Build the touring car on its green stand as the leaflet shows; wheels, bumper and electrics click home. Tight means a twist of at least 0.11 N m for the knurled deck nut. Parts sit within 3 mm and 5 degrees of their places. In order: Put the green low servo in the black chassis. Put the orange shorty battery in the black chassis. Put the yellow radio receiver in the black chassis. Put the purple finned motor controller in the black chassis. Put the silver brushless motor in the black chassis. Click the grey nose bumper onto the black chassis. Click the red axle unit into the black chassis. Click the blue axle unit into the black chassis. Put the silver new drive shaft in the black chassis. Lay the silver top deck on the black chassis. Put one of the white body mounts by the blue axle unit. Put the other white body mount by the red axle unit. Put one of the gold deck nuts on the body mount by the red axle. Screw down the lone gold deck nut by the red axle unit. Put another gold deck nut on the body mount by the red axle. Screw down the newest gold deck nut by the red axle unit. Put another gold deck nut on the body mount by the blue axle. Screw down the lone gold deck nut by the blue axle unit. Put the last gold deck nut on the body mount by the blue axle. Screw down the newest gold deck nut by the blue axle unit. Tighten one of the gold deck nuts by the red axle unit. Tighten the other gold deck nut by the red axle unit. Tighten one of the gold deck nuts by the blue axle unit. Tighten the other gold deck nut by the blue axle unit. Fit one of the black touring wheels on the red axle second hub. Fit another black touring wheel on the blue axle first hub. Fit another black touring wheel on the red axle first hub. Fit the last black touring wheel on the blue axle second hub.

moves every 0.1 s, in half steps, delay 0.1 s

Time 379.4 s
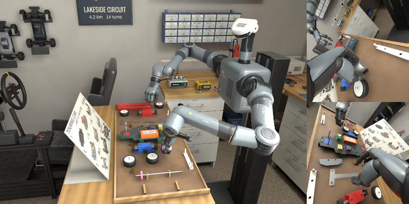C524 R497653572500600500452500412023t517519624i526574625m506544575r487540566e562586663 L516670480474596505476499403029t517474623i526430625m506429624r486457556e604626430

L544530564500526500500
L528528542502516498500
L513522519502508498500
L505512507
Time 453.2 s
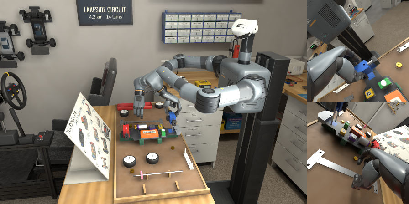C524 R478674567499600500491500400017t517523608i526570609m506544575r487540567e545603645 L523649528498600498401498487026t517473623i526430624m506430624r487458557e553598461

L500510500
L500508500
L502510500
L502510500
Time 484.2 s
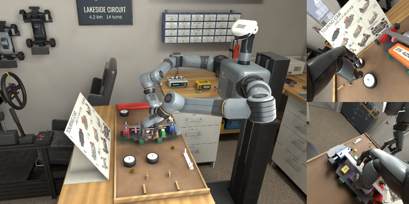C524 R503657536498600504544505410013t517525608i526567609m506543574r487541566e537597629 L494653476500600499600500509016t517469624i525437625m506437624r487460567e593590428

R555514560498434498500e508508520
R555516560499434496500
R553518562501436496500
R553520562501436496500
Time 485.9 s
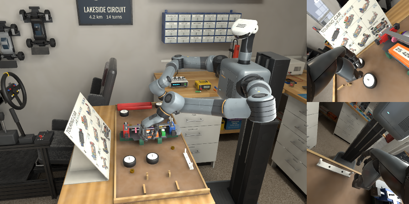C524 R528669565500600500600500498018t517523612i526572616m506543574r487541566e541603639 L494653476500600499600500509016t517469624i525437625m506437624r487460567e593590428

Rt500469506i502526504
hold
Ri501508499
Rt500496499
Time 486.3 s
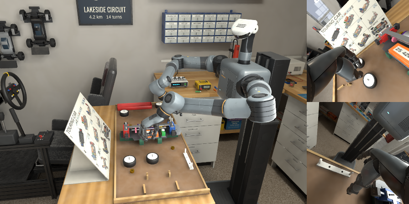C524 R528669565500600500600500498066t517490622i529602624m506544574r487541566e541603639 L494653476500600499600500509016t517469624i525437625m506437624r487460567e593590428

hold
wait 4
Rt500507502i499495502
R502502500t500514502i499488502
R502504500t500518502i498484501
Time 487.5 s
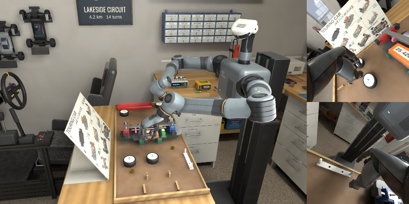C524 R528670565500600500600500498041t517507624i527587625m506543574r487541566e541603639 L494653476500600499600500509016t517469624i525437625m506437624r487460567e593590428

R500502500t500511500i499488500
R500502500t500508500i499488500
R500504500t500506500i499488500
Rt500507500i499493500
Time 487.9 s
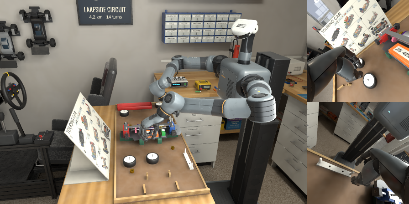C524 R528671565500600500600500498021t517520624i526572625m506543574r487541566e541604639 L494653476500600499600500509016t517469624i525437625m506437624r487460567e593590428

R500502500t500503500i499494500
R500502500500498502500t500504500
R502504500t500502499
R502504500t501507498i500494498m500500499r500500499
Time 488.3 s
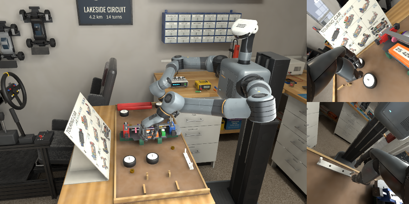C524 R528671565499600499600501499012t517525624i525565625m506544574r487541566e541604639 L494653476500600499600500509016t517469624i525437625m506437624r487460567e593590428

Rt500501500i500499500m500500501r500500501
R500502500t500503500i500496499m500500499r500500499
R500504500t500505499i500495499m500500497r500500497
R500504500t499500500i500502500m500500501r500499500
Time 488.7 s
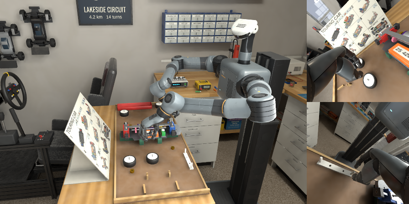C524 R528672565499600499600501499007t517529623i525561624m506544574r487541566e541604639 L494653476500600499600500509016t517469624i525437625m506437624r487460567e593590428

Rt500498501
R500502500t500497501m500500502
R500504500r500500501
R502504500
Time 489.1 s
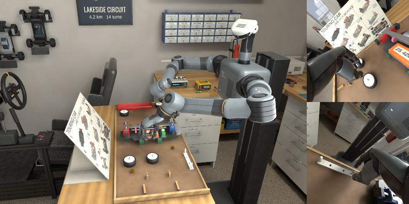C524 R528673565499600499600501499008t517529624i525564625m506543575r487540566e541605639 L494653476500600499600500509016t517469624i525437625m506437624r487460567e593590428

R502504500
R500512500
R500520500
R500516500
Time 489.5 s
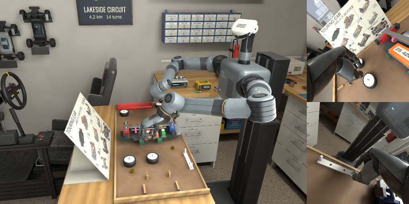C524 R528676565499600499600501498008t517529624i525564625m506544575r487540566e541606638 L494653476500600499600500509016t517469624i525437625m506437624r487460567e593590428

hold
hold
Rt500503500i500499500
Rt500505500i500496500
Rt500505500
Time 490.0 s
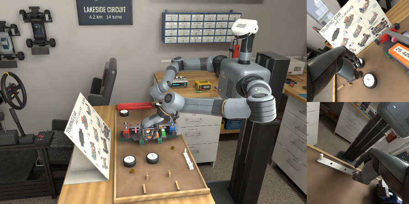C524 R528676565499600499600501499007t517530624i525564625m506544575r487540566e541606638 L494653476500600499600500509016t517469624i525437625m506437624r487460567e593590428

Rt500505500i500496500
Rt500504500i500496500
Rt500504500i500496500
Rt500504500i500496500
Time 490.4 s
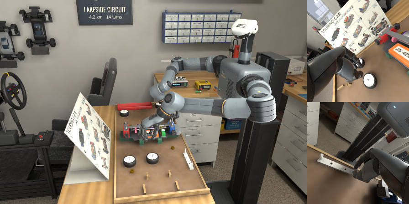C524 R528676565499600499600501499000t517536624i524558625m506544575r487540566e541606638 L494653476500600499600500509016t517469624i525437625m506437624r487460567e593590428

Rt500504500i500496500
Rt500501499i500499499
Rt501505498i500495498m500500499r500501499
Rt501507497i500493497m500500497r500500497
hold
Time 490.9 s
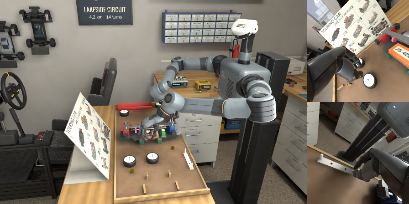C524 R528676565499600499600501499000t517537623i524557624m506544575r487540566e541606638 L494653476500600499600500509016t517469624i525437625m506437624r487460567e593590428

Rm500500497r500500497
Rm500500497r500500497
Rm500500497r500500497
Rm500500497r500500497
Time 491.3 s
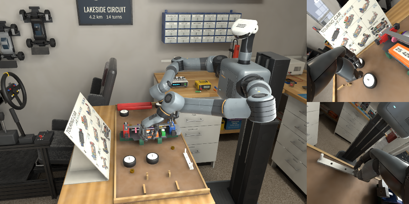C524 R528676565499600499600501499000t517539623i524556624m506544570r487540562e541606638 L494653476500600499600500509016t517469624i525437625m506437624r487460567e593590428

R496498497
R491498492m500500497r500501497
R480498486
R471500480
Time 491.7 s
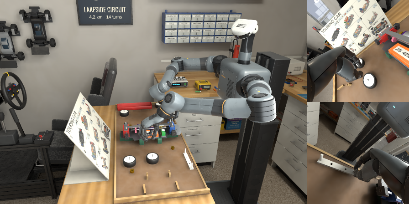C524 R528676564499600499600501499000t517539623i524556624m506544568r487540559e541607637 L494653476500600499600500509016t517469624i525437625m506437624r487460567e593590428

R470500476m500500497r500501499
R472500476
R483500484
Rm500501499r500501499
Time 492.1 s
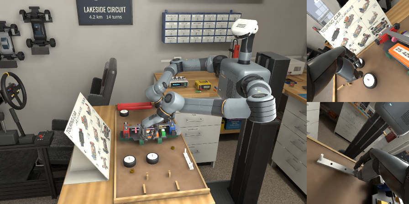C524 R522676559500600500600500499000t517539623i524556624m506544564r487542557e538608631 L494653476500600499600500509016t517469624i525437625m506437624r487460567e593590428

R500498500
hold
hold
hold
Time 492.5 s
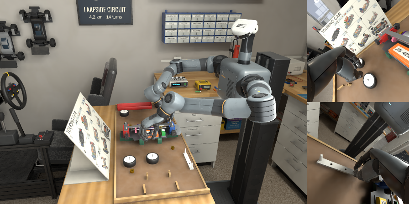C524 R521676559499600499600501499000t517539623i524556624m506545563r486543557e538608630 L494653476500600499600500509016t517469624i525437625m506437624r487460567e593590428

Rt501503499i500497499
Rt499500500i500499500
Rt500499500i500501500
Rt500498500i500502500
Rt500498500i500502500
Ri500502500
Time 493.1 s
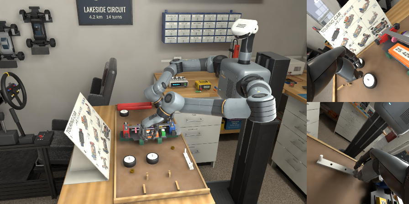C524 R521676559499600499600501499000t516537623i524558625m506545563r486543557e538608630 L494653476500600499600500509016t517469624i525437625m506437624r487460567e593590428

Rt500498500m500500502r500499502
Rt501497500i500501500m500500506r500499505
Ri500501500m500498507r500499505
Ri500501500m500499507r500499505
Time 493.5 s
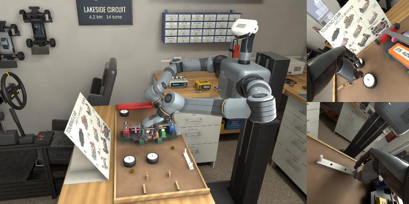C524 R521676559499600499600501499001t516534623i525559625m506544567r487542560e538608630 L494653476500600499600500509016t517469624i525437625m506437624r487460567e593590428

Rt500499500m500500506r500499505
Rr500499505
hold
R500494500m500500501e498488500 L500498500
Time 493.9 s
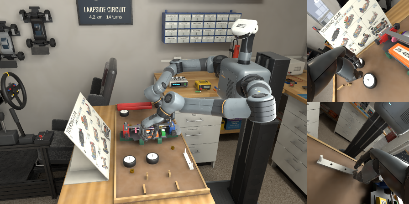C524 R521676559499600499600501499002t517533623i525560625m506544574r487540566e538608630 L494653476500600499600500509016t517469624i525437625m506437624r487460567e593590428

R500486500m500500501 L500494500500504500500
R500474502 L500492500500510500500
R499462504 L500494500500516502500
R497468516500498500500 L502500500500518502500
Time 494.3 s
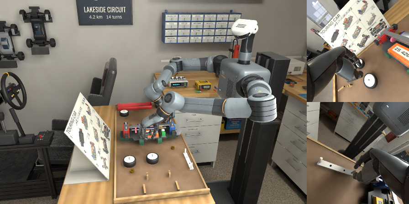C524 R521672559499600499600501499003t517533623i525560625m506544575r487540567e538606631 L494652476500600499600500504016t517469624i525437625m506437624r487460567e593589428

R495488536502494500500 L502506500500514500500
R492510549502492498500 L500506500
R491528555500490498500
R491532545500492500500 L500502500
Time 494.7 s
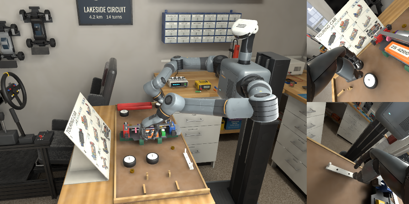C524 R519671567500600500600500503003t517533623i525560625m506544575r487540567e539604635 L494653476500600499600500496016t517469624i525437625m506437624r487460567e595589428

R497528526
R500518508
R502508500
R500502500
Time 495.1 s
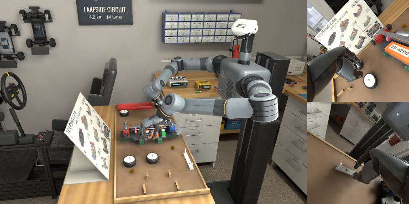C524 R519676572499600500600501506003t517533623i525560625m506544575r487540567e541606638 L494654476500600499600500496016t517469624i525437625m506437624r487460567e595589428

L500500500500502500500
hold
R500500500 L500498500
hold
Rt500498501i500503501
